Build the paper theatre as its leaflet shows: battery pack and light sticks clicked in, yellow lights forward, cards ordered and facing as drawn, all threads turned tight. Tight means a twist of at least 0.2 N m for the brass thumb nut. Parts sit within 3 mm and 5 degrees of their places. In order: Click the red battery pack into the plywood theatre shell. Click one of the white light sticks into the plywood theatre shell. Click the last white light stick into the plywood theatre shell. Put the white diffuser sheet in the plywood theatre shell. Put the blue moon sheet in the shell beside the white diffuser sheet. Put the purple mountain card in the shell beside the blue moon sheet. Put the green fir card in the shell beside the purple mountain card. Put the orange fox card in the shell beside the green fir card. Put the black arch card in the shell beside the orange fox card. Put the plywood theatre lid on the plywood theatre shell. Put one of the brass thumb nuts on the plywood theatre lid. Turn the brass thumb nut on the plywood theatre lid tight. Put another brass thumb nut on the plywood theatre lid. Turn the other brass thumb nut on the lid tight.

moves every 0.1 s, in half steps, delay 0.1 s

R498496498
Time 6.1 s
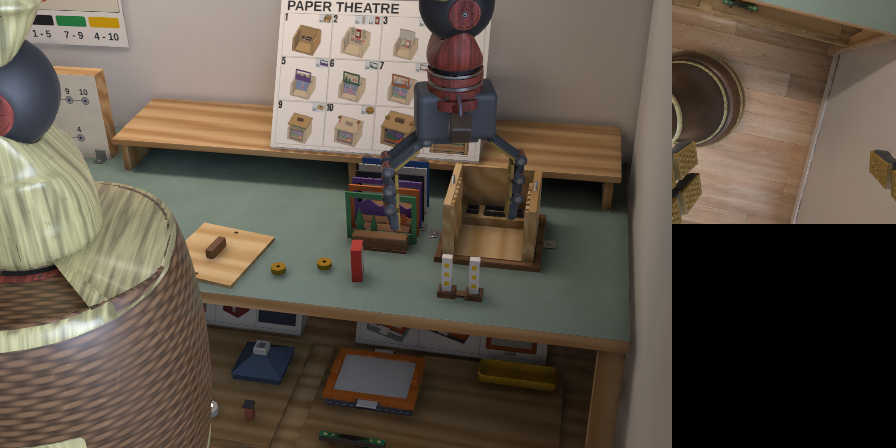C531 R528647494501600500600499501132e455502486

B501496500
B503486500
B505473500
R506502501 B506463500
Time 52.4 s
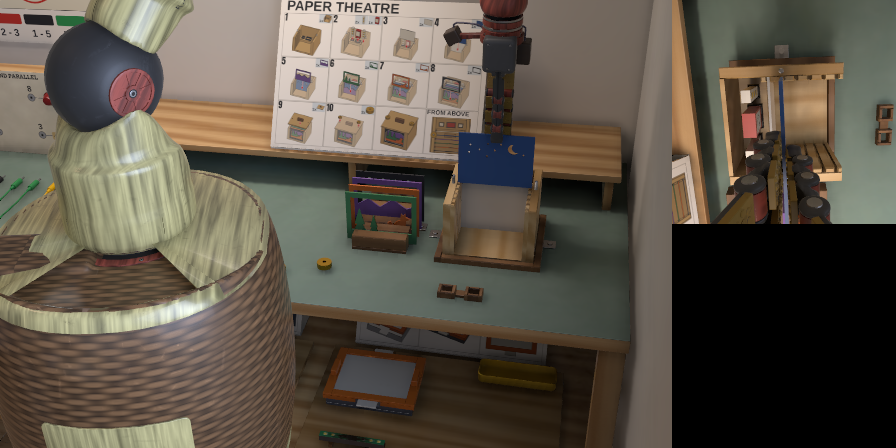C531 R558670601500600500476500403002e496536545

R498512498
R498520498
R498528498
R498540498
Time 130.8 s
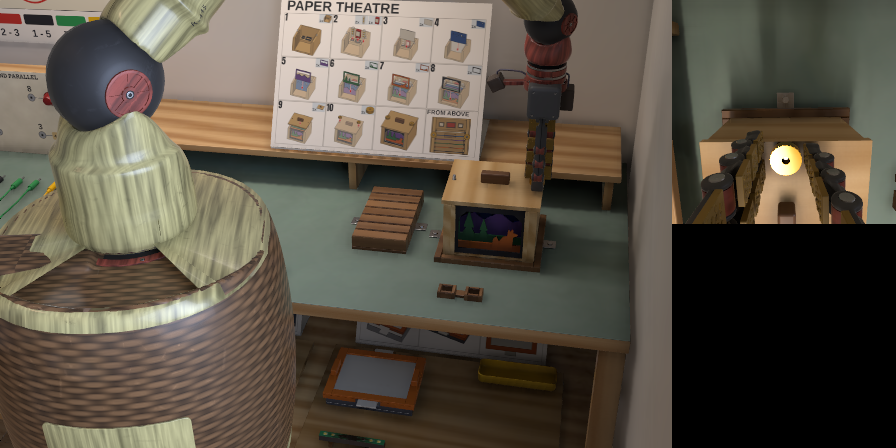C531 R576689597500600501490501401034e509555546

R498494498500382500500
R498496498500382500500
R498496498500380500500
R498496498500380500500
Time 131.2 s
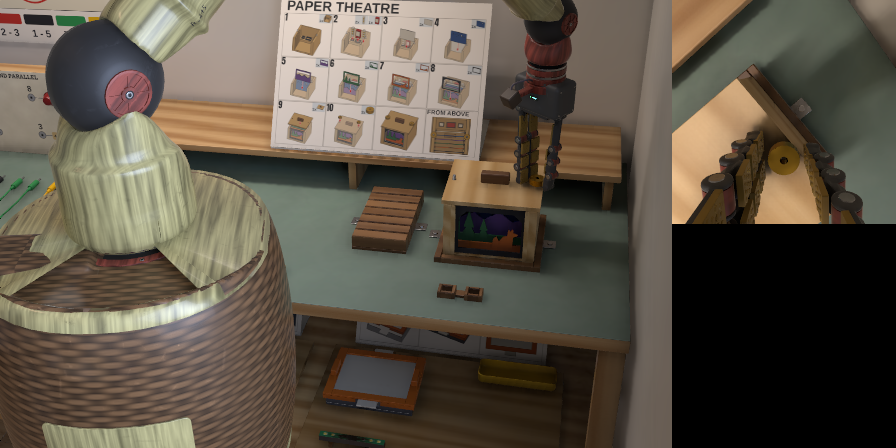C531 R576689597500600500571500430034e509555546

R498494498500382500500
R496496498502382500500
R496496498502380500500
R498496498500380500500
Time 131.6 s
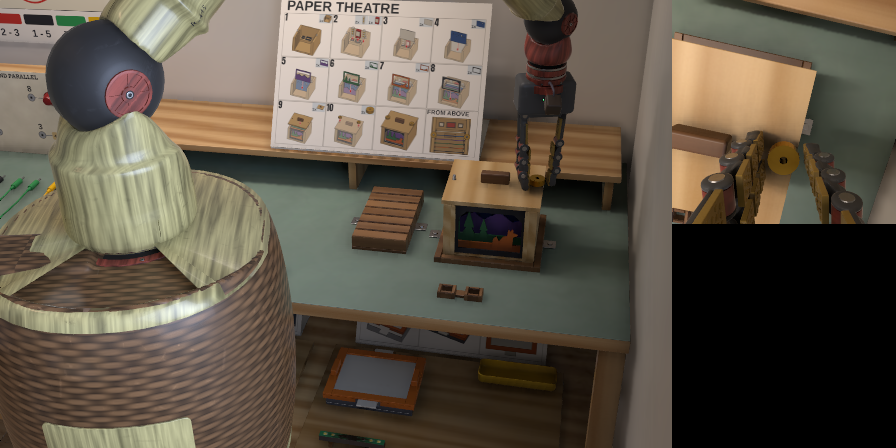C531 R576689597500600500599500512034e509555546

R498496498500382498500
R498496500500382500500
R496496498500382500500
R498494498502382500500
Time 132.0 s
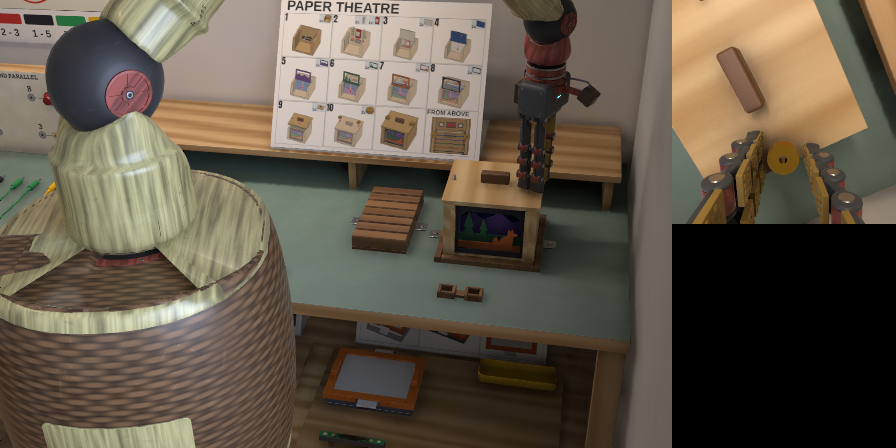C531 R576689597500600500552500585034e509555546

R498496498502380500500
R498496498500380500500
R496496498500412500500
R498494498500460500500
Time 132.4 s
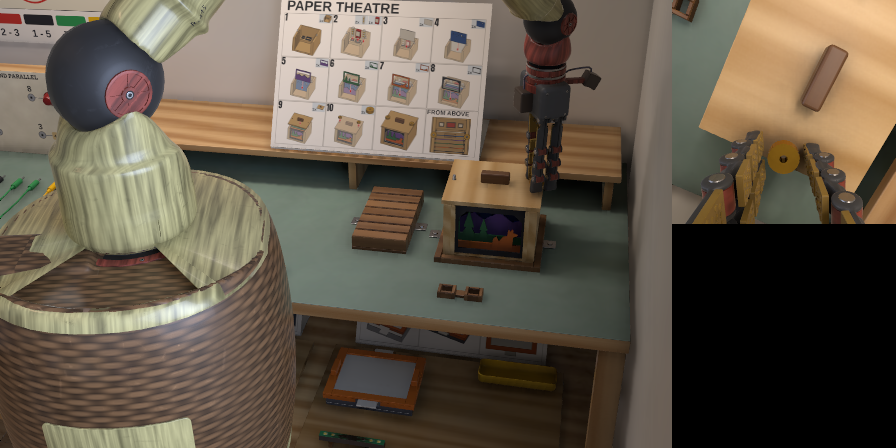C531 R576689597501600500468500595034e509555546

hold
hold
R496496498502502500483
hold
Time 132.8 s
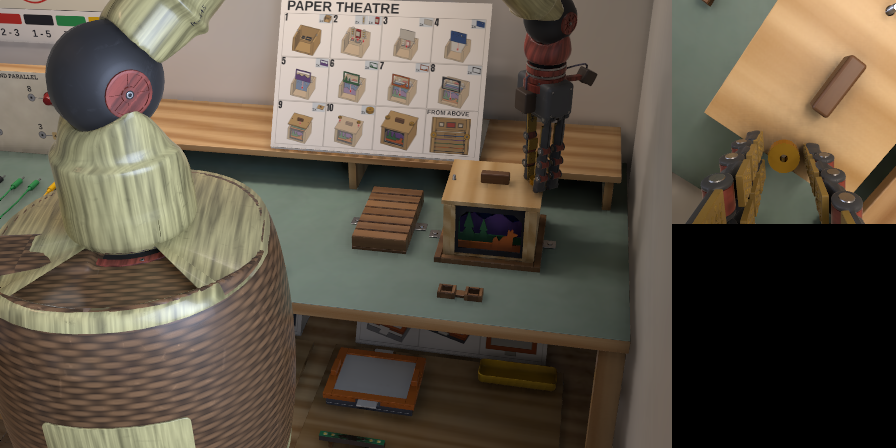C531 R576689597500600500460500592034e509555546

hold
R498496498
hold
hold
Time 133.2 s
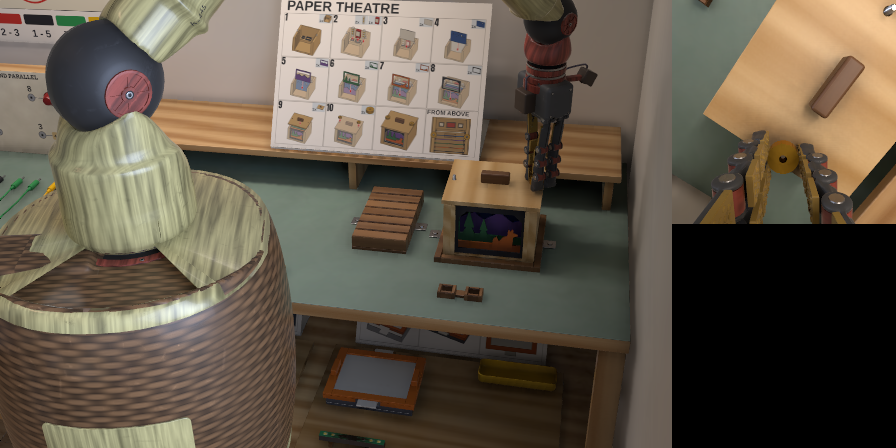C531 R576689597500600501460500592024e509555546

hold
hold
R498496498500500498490
R498496498500530498500
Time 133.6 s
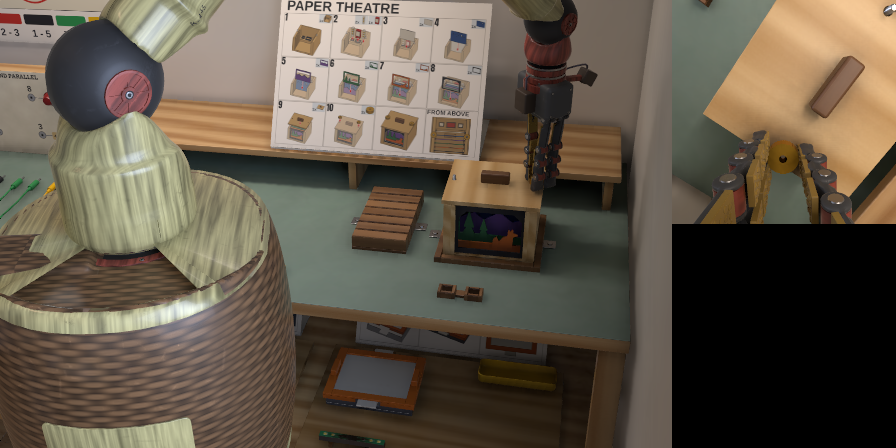C531 R576689597500600501460500592023e509555546

R498496498498580500500
R498496498498610500500
R498496498500618500500
R498496498500618500500
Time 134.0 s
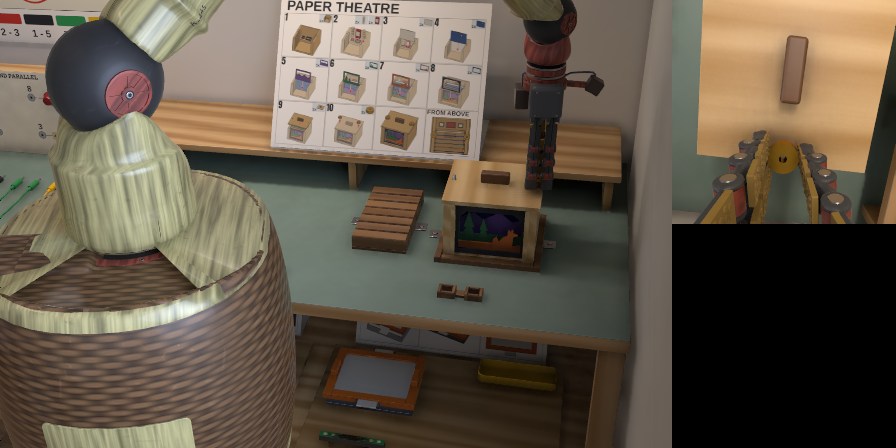C531 R576689597501600500509500600023e508555546

R498496498500620500500
R496496498500620500500
R496496498500618500500
R496496500500618500500
